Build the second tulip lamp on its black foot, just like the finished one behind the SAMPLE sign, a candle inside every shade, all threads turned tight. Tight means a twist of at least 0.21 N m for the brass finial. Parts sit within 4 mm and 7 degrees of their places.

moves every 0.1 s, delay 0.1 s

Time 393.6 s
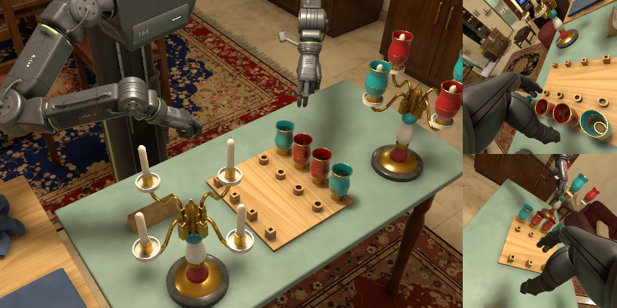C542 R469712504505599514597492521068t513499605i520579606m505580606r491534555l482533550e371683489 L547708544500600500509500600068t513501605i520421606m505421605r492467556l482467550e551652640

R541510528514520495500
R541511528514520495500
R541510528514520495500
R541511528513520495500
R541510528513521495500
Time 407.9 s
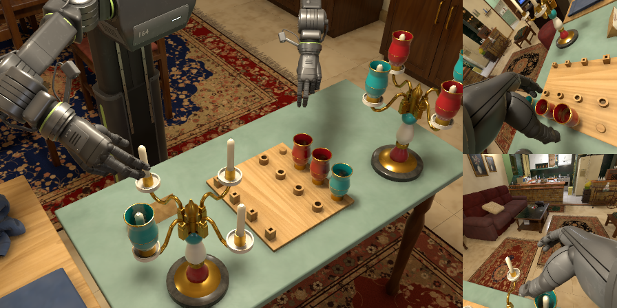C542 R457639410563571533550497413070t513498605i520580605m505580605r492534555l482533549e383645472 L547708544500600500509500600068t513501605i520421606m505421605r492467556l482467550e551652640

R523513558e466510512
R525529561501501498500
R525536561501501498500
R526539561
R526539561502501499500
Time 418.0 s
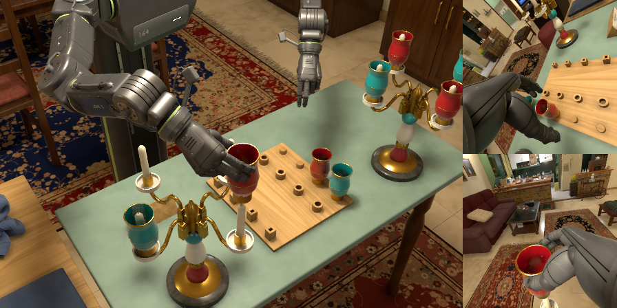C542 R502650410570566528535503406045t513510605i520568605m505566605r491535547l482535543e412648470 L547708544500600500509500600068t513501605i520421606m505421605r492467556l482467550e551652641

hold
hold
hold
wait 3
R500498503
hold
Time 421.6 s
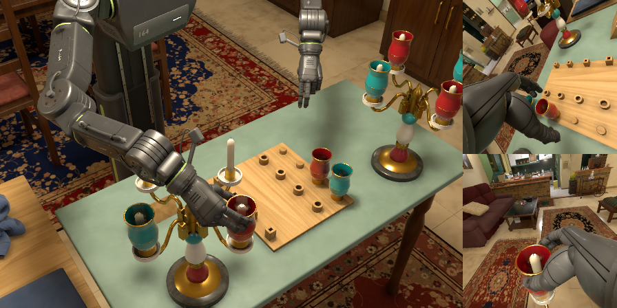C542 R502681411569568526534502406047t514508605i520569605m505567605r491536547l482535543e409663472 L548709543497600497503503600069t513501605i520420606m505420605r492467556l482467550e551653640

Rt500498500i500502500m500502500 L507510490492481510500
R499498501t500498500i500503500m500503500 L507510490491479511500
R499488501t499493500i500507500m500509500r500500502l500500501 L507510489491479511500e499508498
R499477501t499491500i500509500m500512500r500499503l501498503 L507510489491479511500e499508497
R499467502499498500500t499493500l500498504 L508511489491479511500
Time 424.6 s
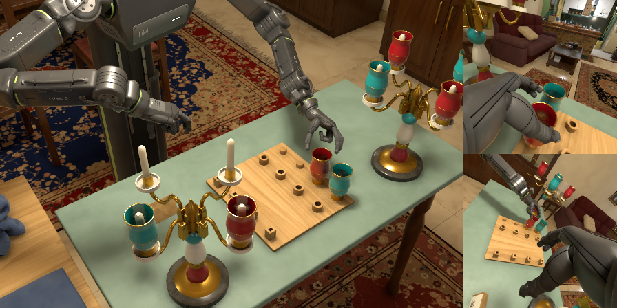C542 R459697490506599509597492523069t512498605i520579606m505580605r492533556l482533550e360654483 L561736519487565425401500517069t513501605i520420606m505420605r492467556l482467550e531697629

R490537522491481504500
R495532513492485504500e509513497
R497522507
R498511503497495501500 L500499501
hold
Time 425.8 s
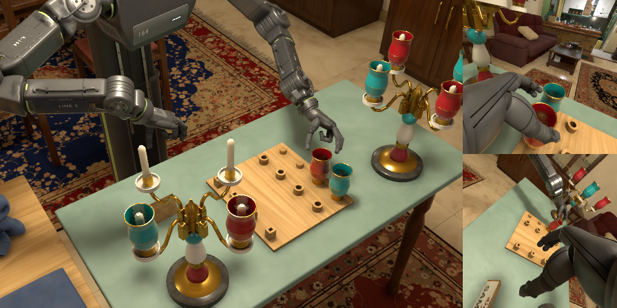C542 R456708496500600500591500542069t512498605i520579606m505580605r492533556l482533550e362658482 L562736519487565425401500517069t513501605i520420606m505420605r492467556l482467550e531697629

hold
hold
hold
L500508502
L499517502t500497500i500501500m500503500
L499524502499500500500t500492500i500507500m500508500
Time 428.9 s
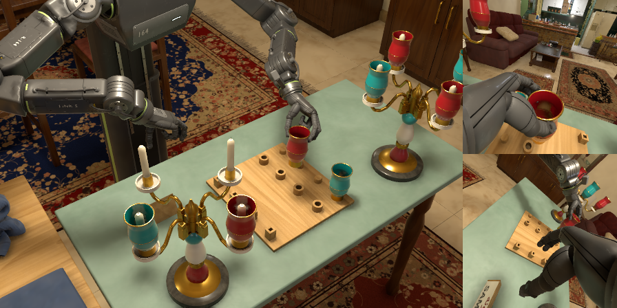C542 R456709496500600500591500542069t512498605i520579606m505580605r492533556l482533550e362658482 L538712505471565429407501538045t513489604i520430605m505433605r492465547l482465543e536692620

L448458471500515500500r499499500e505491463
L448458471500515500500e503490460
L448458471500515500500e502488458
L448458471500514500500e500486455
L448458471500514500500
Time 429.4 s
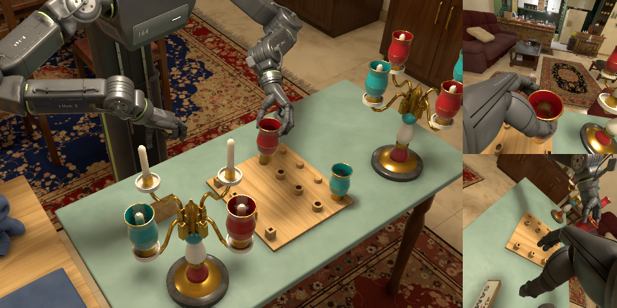C542 R456708496500600500591500542069t512498605i520579606m505580605r492533556l482533550e362658483 L517696493458565436417501555045t513489604i520430605m505433605r491464547l481465542e537688604

L449458471499514500500
L449458471499515500500
L449458472499515500500
L448458472500515499500e489475451
L448458472500514499500e486472451
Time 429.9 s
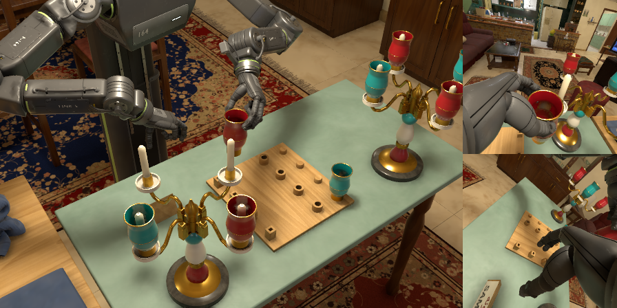C542 R456709496500600500591500542069t512498605i520579606m505580605r492533556l482533550e362658482 L497680481447565445429501570045t513489604i520430605m505433605r491464547l481465542e534681585

L448458471500514500500e483470451
L448458471499514500500e479470453
L448458472499514500500e476469455
L448458472499514500500e474465456
L448458472499514500500e477454460
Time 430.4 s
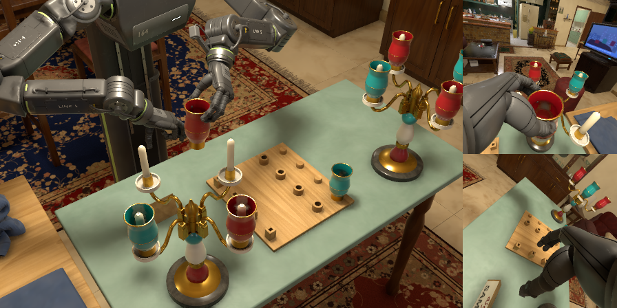C542 R456708496500600500591500542069t512498605i520579606m505580605r492533556l482533550e362657482 L476664469438565457444502583045t513489604i520430605m505433605r491464547l481465542e526669567

L448458472500514500500e478442463
L449458471500514500500e477431467
L451460472499513500500e472431470
Re501501500 L458470476499511500500e471444477
L467484481499509500500e473461483
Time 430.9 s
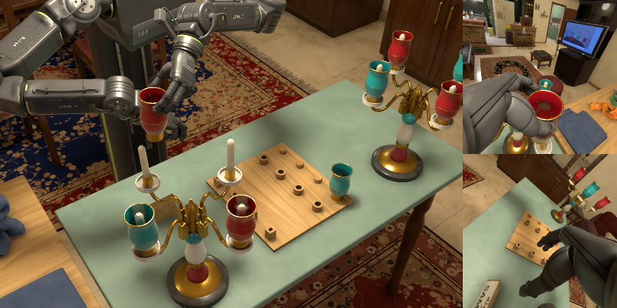C542 R456709496500600500591500542069t512498605i520579606m505580605r492533556l482533550e362658482 L455649458431566470461501592045t513489604i520430605m505433605r491464547l481465542e516645553

L480502488e484479492
L491513494e493491497
L499514498e499497500
L501509501e500499500
Le499499499
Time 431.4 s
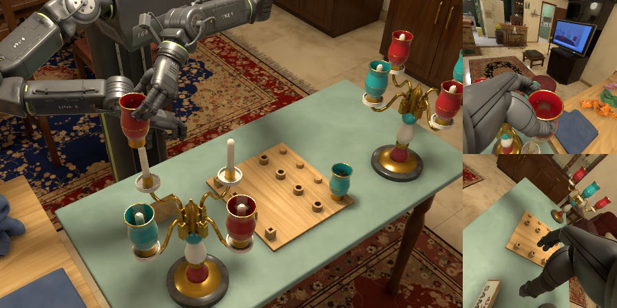C542 R456708496500600500591500542069t512498605i520579606m505580605r492533556l482533550e362658482 L450652454429566473466502594045t513489604i520430605m505433605r491464547l481465542e513639552

hold
Lt501482497i499509499m501511497
hold
hold
hold
L501499503
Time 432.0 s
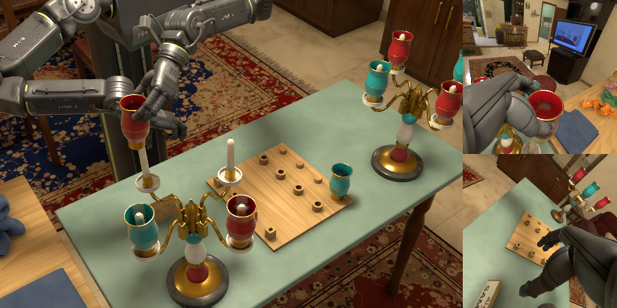C542 R456709496500600500591500542069t512498605i520579606m505580605r492533556l482533550e362658482 L450652454430566473465502594044t513489604i520431605m506434605r491464547l481465542e513639552

hold
hold
hold
L499505503500500497500e499495500
L499512503500500495500e499496500
L499525502e498504498
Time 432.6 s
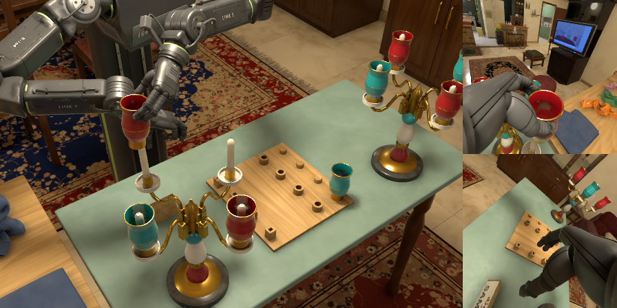C542 R456708496500600500591500542069t512498605i520579606m505580605r492533556l482533550e362658483 L450653455430566473465502594044t513489604i520431605m506434605r491464547l481465542e513638552

L500536502e500515499
L501544501e501522501
L501545502
L501539502
L500531502
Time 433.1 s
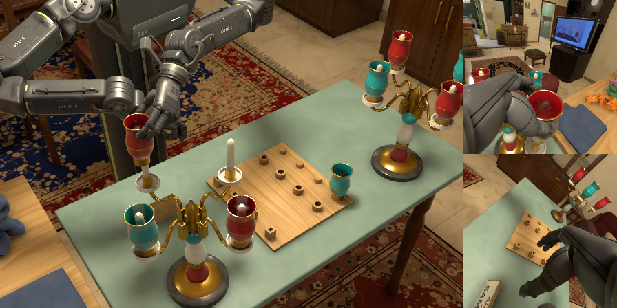C542 R456709496500600500591500542069t512498605i520579606m505580605r492533556l482533550e362658482 L451668454432569473465503594044t513489604i520431605m506434605r491464547l481465542e514645552

L500523502
L500518502
L500516502
L501517502
L501519501
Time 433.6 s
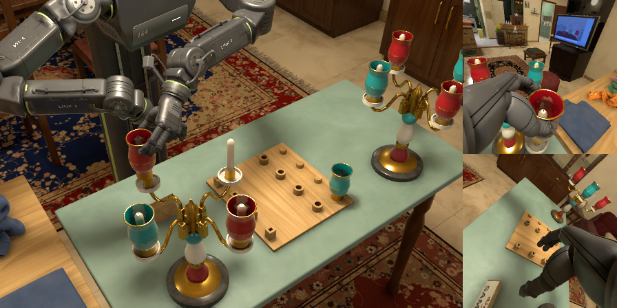C542 R456708496500600500591500542069t512498605i520579606m505580605r492533556l482533550e362658482 L451677455433569473466503594044t514489604i520431605m507434605r491464547l481465542e513650552

L500515501
L500509502
L500504503
hold
hold
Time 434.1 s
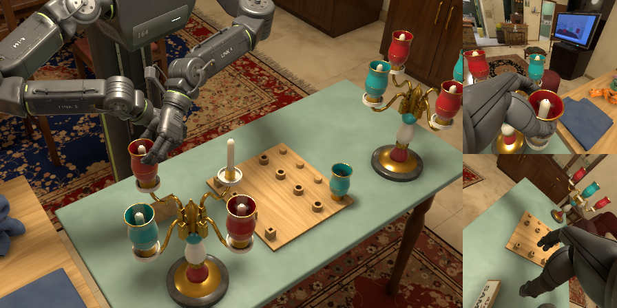C542 R456708496500600500591500542069t512498605i520579606m505580605r492533556l482533550e362658482 L451682454433569473466503594044t513489604i520431605m506434605r491464547l481465542e513653552

hold
L500500501t501486498i500506500m499508498
Lt500495500i500502500m499503500
Lt500501500i500499500m500499500
Lm500499500
Lt499501500i500498500m500498500
L500498502t499502500i500498500m500498500
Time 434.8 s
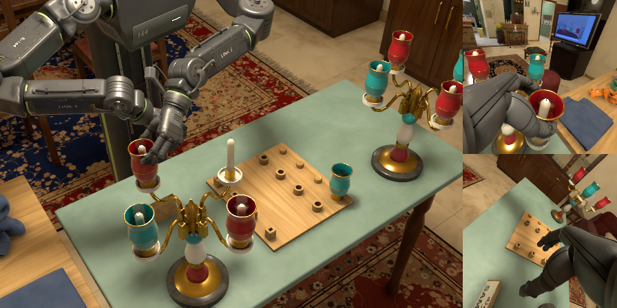C542 R456708496500600500591500542069t512498605i520579606m505580605r492533556l482533550e362658482 L451682454433569473466503594049t514492604i520429605m506432605r491464547l481465542e513653552

L500489502t499506500i500495500m500494500r500501501l500500501
L500478502t500510500i500490500m500489500r501502503e501484499
L500467502i500493500m499490500r500501505l500501503
L501460503499498500500t500505500i500496500l501502505
L508454506499495500500r500500502
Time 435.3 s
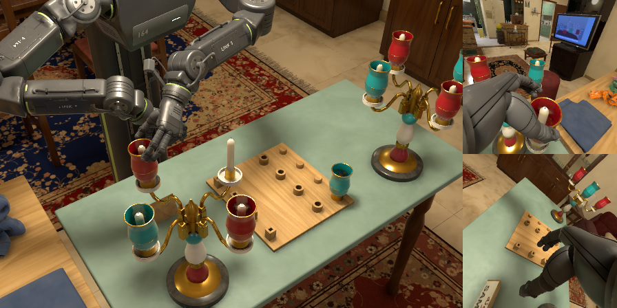C542 R456708496500600500591500542069t512498605i520579606m505580605r492533556l482533550e362658482 L451674454433569472465503594068t513501604i520420605m506420605r491466551l481466546e514648552

L518452510499492500500r500500502l500500503e514465507
L535462517500491501500l500500501e528467518
L550475523500490501500r500500502l500500501e537480525
L561488527500490501500r500500502l501500501e543497532
L566493529500490501500e543503535
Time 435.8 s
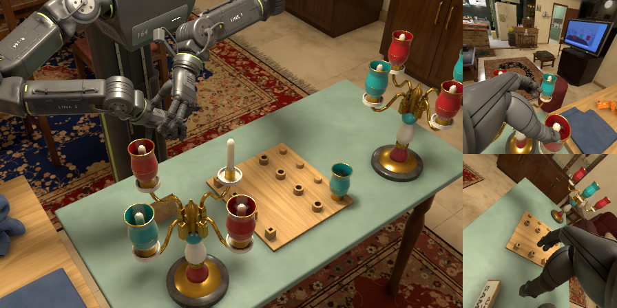C542 R456708496500600500591500542069t512498605i520579606m505580605r492533556l482533550e362658482 L464660460436568464454504589069t513502604i520420605m505420605r491466554l482467549e525638559

L568495529500490501500l501500501e542505539
L568496529500491501500e539502541
L567496529500491501500e536500543
L567497530500490501500
L567501530500490501500
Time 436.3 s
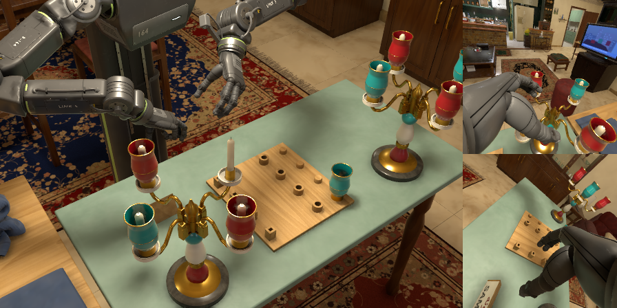C542 R456709496500600500591500542069t512498605i520579606m505580605r492533556l482533550e362658483 L491659470440567455442503582069t513502604i520420605m505420605r491466555l482467550e540639575

L567506529500490501500
L565516528500490500500
L563524527500489500500e519515541
L557535525500489501500e515519537
L553542523500489501500e511522532
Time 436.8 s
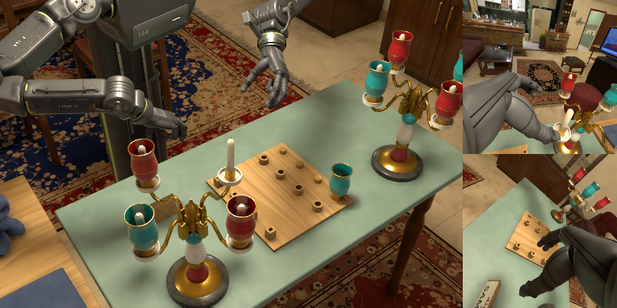C542 R456708496500600500591500542069t512498605i520579606m505580605r492533556l482533550e362657483 L517665480447566447431503572069t513502604i520420605m505420605r491466555l482467550e549644592

L549549522500490501500e508526529
L547551521500490501500e505528526
L546553521500490501500e503529524
L545553521500490500500e501529523
L545554521500490500500e499529520
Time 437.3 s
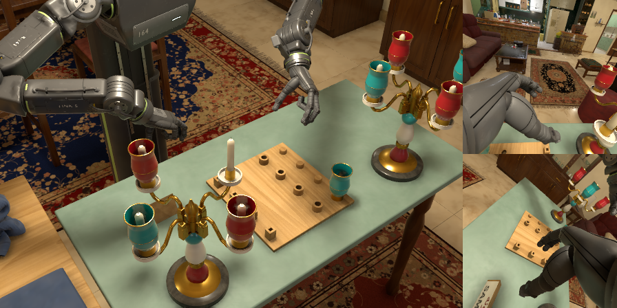C542 R456709496500600500591500542069t512498605i520579606m505580605r492533556l482533550e362658483 L536685488454565440422502562069t513502604i520420605m505420605r491466555l482467550e552655603

L545553520500490500500e498527519
L545553520500489501500e496527516
L545553520500489501500e495526513
L545554520500489501500
L545554520500490500500
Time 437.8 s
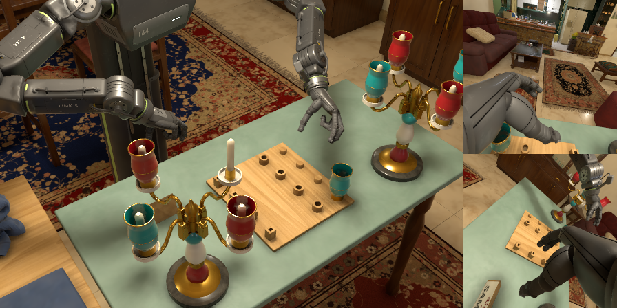C542 R456708496500600500591500542069t512498605i520579606m505580605r492533556l482533550e362658483 L554706495462565434414501551069t513502604i520420605m505420605r491466555l482467550e550665610

L544553520500490500500
L543553520500490500500
L538550518500491500500
L532547515500492501500
L521541510
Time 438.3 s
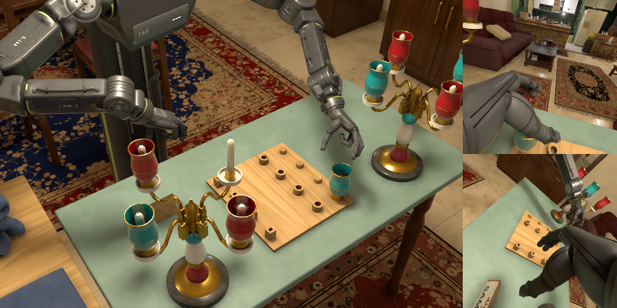C542 R456708496500600500591500542069t512498605i520579606m505580605r492533556l482533550e362658483 L571727502469564430408500540069t513502604i520420605m505420605r491466555l482467550e546675611

L511535505500496500500
L504523503
hold
hold
hold
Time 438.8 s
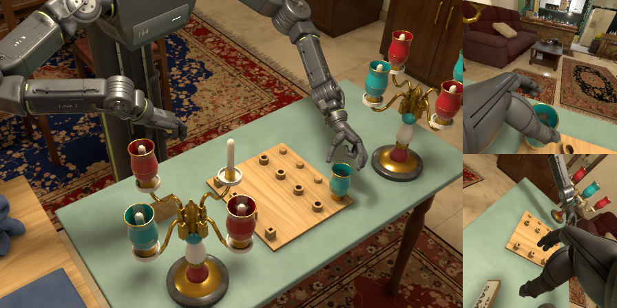C542 R456708496500600500591500542069t512498605i520579606m505580605r492533556l482533550e362658483 L574736503472564429407500537069t513502604i520420605m505420605r491466555l482467550e543681609

hold
hold
L499500500
L498500499
hold
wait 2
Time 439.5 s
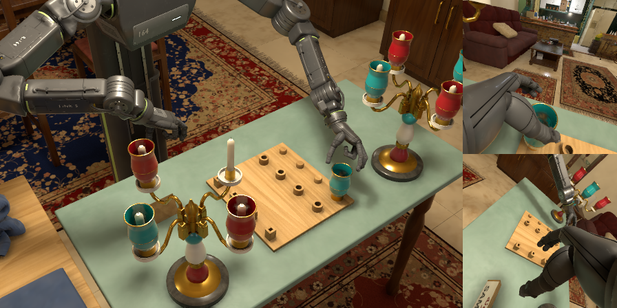C542 R456708496500600500591500542069t512498605i520579606m505580605r492533556l482533550e362658483 L574736502472564429407500537069t513502604i520420605m505420605r491466555l482467550e543681609

hold
L500508502
L499517502t500497500i500503500m500503500
L499523502t500491500i500509500m500509500
L499524501t500488500i500512500m500512500
L499517501t500488500i500512500m500512500
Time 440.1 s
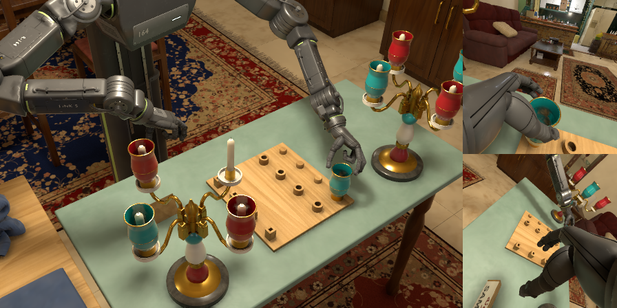C542 R456708496500600500591500542069t512498605i520579606m505580605r492533556l482533550e362658483 L574742502472564429407500537054t513495605i520428605m505428605r491466555l482467550e541684606

Lt500498500i500501500m500504500
Lt500495500i499502500m500499500
L500501502500500500500t500488499i499504500m500502500r500500498l500500498
L500500501t501484498i499508499m500505499
Lm500506499r500500498
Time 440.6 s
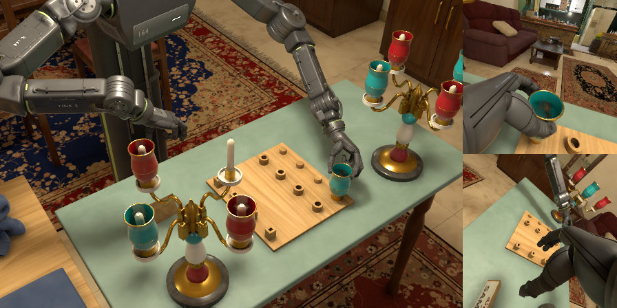C542 R456708496500600500591500542069t512498605i520579606m505580605r492533556l482533550e362658483 L574745503472564429407500537046t513489604i520430605m505431605r491466554l482467548e540685605

Lt501483497i499512499m500511498r500500498l501500498
Lt500483497i499512499r500500498
Lt500482497r500500498l501500498
L499498501r500500498l500500498
L499489501
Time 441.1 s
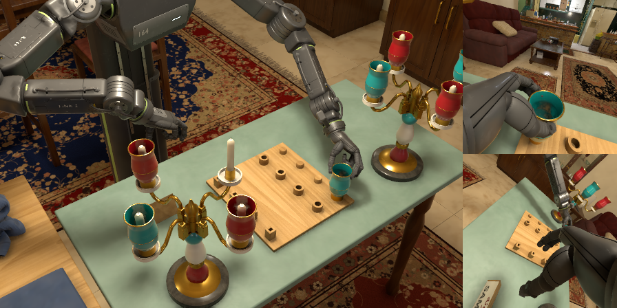C542 R456708496500600500591500542069t512498605i520579606m505580605r492533556l482533550e362658483 L574745503472564429407500537045t512490604i520432605m506433605r492466551l483467546e540685605

L499480501t501481497m499508499r500500498l500500498
L499470501e513483509
L499466501
L499464502t503481497r500499498l500499499
L499462501500501500500
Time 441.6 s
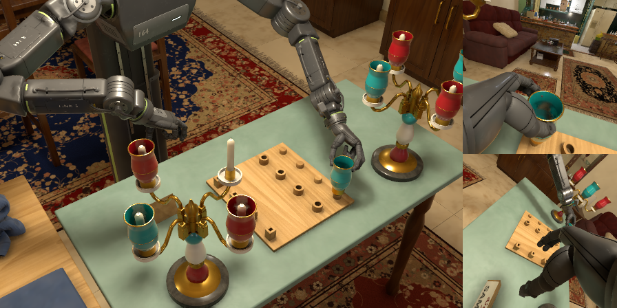C542 R456708496500600500591500542069t512498605i520579606m505580605r492533556l482533550e362658483 L574735503472565429407500537045t512490604i520432605m505433605r492466549l482467544e544680609

L499453501499502500500
L499443501499503500500
L495433499499503500500e519456509
L487430495500504501500e517455506
L476432488500504501500e512462501
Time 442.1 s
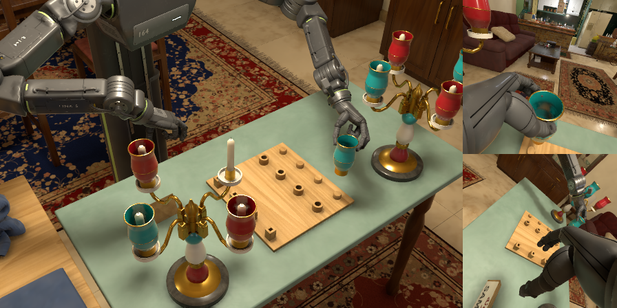C542 R456708496500600500591500542069t512498605i520579606m505580605r492533556l482533550e362658483 L573713502470564429408501539045t513490604i520432605m505433605r492465547l482466543e550666614

L465438482500505501500e508470492
L455444476e504478486
L449450473499504500500e501484480
L446453471499504500500e499487474
L445454471499504500500t500481497m500508498r500499499l500499500e498485471
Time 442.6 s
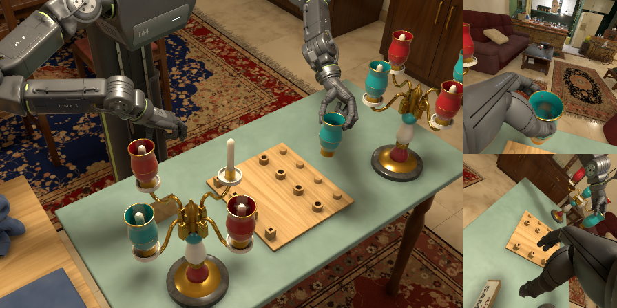C542 R456708496500600500591500542069t512498605i520579606m505580605r492533556l482533550e362658483 L557691493466564431410500544045t513490604i520432605m505433605r492465547l482466543e552657609

L445454471499504500500
L445454471500504501500
L444454471500504501500
L445454471499504501500
L444454471499504500500e487480460
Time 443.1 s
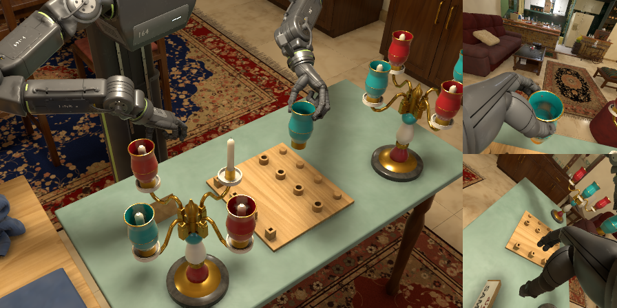C542 R456708496500600500591500542069t512498605i520579606m505580605r492533556l482533550e362658483 L535673480462563432412499548045t512490604i520432605m505433605r492464547l482465543e550651595

L445454472499504500500e484476458
L445454472499504500500e481474457
L445454472499504500500e478474456
L446455472499504500500t503481497e474474457
L447456472499504500500
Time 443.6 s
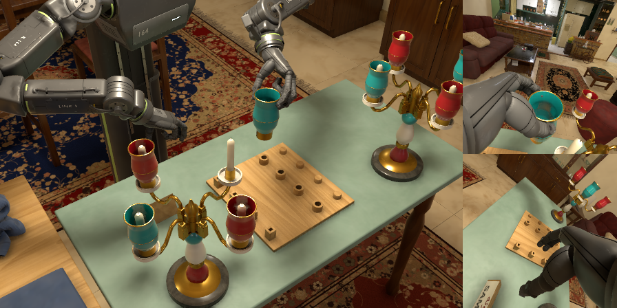C542 R456708496500600500591500542069t512498605i520579606m505580605r492533556l482533550e362657483 L513656468459562434415500553045t512490604i520432605m505433605r492464547l482465543e542642578

L452467476
L459480480499503501500
L473499488
L486513494
L495515499
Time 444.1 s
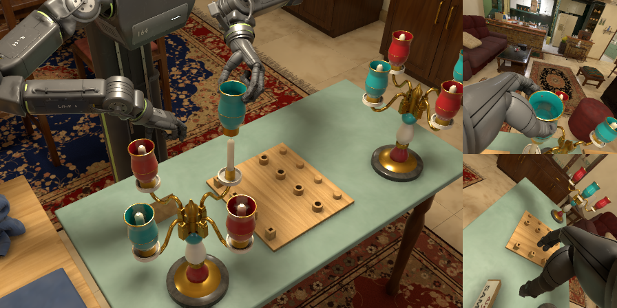C542 R456709496500600500591500542069t512498605i520579606m505580605r492533556l482533550e362657483 L498649460456562435417500556045t513490604i520432605m505433605r492464547l482465543e534638568

hold
hold
hold
hold
hold
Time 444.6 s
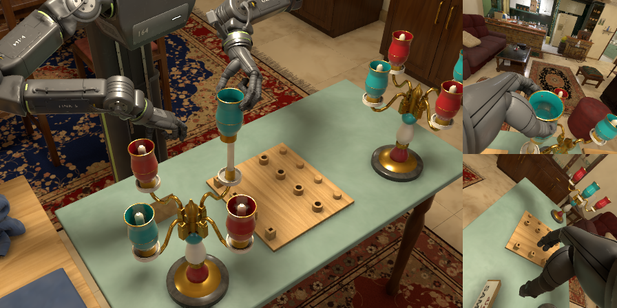C542 R456708496500600500591500542069t512498605i520579606m505580605r492533556l482533550e362657483 L498652460456562435417500556045t513490604i520432605m505433605r492464547l482465543e534640567

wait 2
L501499503
L501499503
L501499503
hold
Lt501481497i500510499
hold
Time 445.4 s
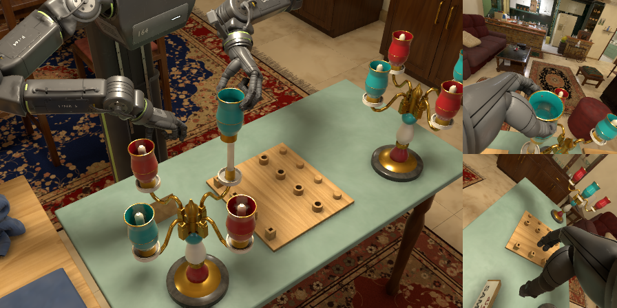C542 R456708496500600500591500542069t512498605i520579606m505580605r492533556l482533550e362657483 L498652460456562435417500556045t513490604i520432605m505433605r492464547l482465543e534640568

hold
L500505502502500498500e498496498
L500512501503500496500
L500525501503500496500
L500535500
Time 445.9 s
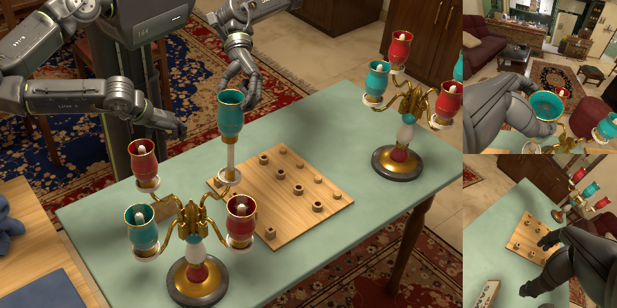C542 R456709496500600500591500542069t512498605i520579606m505580605r492533556l482533550e362658483 L498654460457564436417500556045t512490604i520432605m505433605r492464547l482465543e534640567

L499543501
L499545501e498526499
L499539501e499521501
L499531501e498517500
L499523502e498512499
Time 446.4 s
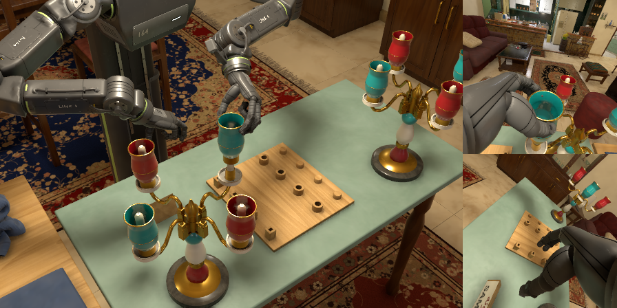C542 R456708496500600500591500542069t512498605i520579606m505580605r492533556l482533550e362658483 L498670460458565437417501556045t512490604i520432605m505433605r492464547l482465543e533649567

L499518502
L500516502
L500516502
L500515502
L499514502
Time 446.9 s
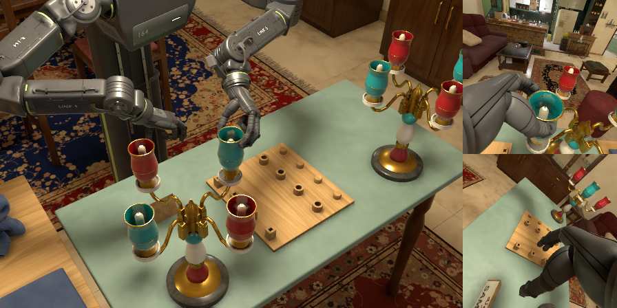C542 R456708496500600500591500542069t512498605i520579606m505580605r492533556l482533550e362658483 L498678460458565437417501556045t512490604i520432605m505433605r492464547l482465543e533653568

hold
L500505502
hold
hold
L500500501
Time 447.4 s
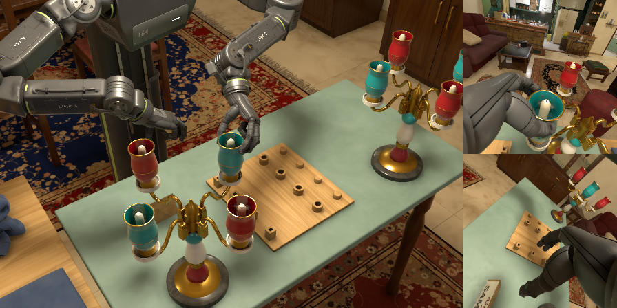C542 R456708496500600500591500542069t512498605i520579606m505580605r492533556l482533550e362658483 L498681460458565437417501556045t513490604i520432605m505433605r492464547l482465543e533655568

hold
Lt500490499i499505499m500504499
Lt499500500i499500500m500500501
Lt500501500i500499500m500499500
Lt500501500i500498500m500498500
Lt500502500i500498500m500498500
Lt500502500i500497500m500497500
L500494502t500508500i500492500m500492500r500500502l500500501
L500484502t500509500i500491500m500490500r500501503l500502504
L502475505500501499500t500507500r500502506l500501503e504483501
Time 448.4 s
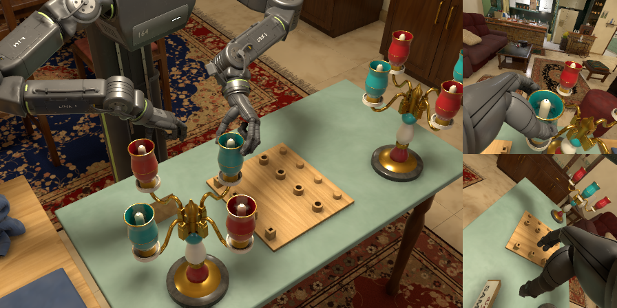C542 R456709496500600500591500542069t512498605i520579606m505580605r492533556l482533550e362658483 L498681460458565437417501556059t513497605i520425605m505426605r492464548l482465544e533654568

L505471511501502497500l501502503
L512474523504505494500l501501503
L522481538506508491500r500500502
L529486550509511488500r500500502e532475541
Re501502500 L534490558510513487500l500500501e533474548
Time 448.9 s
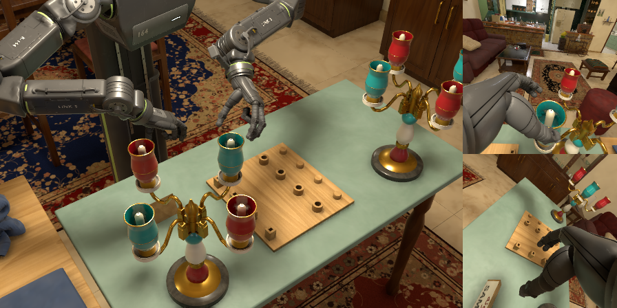C542 R456709496500600500591500542069t512498605i520579606m505580605r492533556l482533550e362658483 L502672467459570442421504561069t513502604i520420605m505420605r492466554l482467549e540646575

L535492561511514486500r500500501l500500501e530471552
L535493561511514486500r500500501
L535494561512515485500
L535494562512515485500
L535496562512515485500
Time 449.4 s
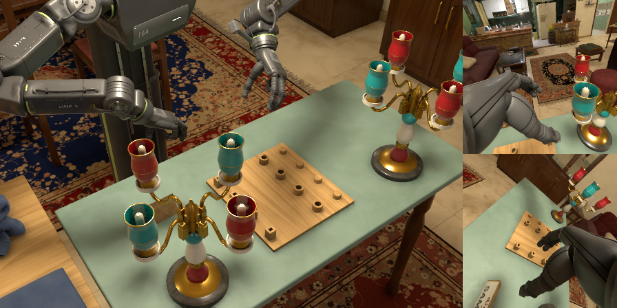C542 R456708496500600500591500542069t512498605i520579606m505580605r492533556l482533550e362658483 L516670490466585460434509575069t513502604i520420605m505420605r492466555l482468550e550636596

L535498562512515485500e511485556
L535501562512514485500e508488556
L535503562512514485500e505491556
L535505562512514486500e502495556
L534506562512514486500e499498554
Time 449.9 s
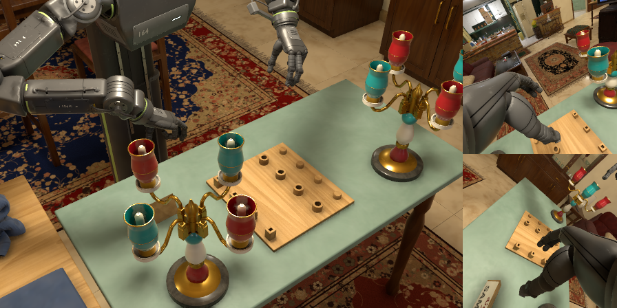C542 R456708496500600500591500542069t512498605i520579606m505580605r492533556l482533550e362658483 L530670515479595479451509587069t513502604i520420605m505420605r492466555l482468550e554632619

L534506561512514485500e496500551
L533506560511514485500e494503551
L530506555510513487500e492503545
L525505546509511489500e493505538
L518504533507508492500e494502524
